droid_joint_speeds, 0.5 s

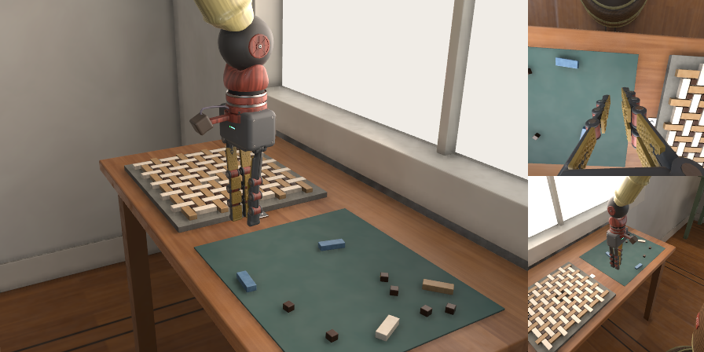R joints 16 27 34 87 1 31 -3, 583 -153 68, 0 1 -100, 23 97 1, 21. Torso joints 249. Camera -22 -734 469, 69 62 -38, 67 -74 0

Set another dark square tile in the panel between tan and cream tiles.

[0.44, -0.06, 0.04, 0.08, 0.01, -0.06, -0.52, 0.84, 0.000]
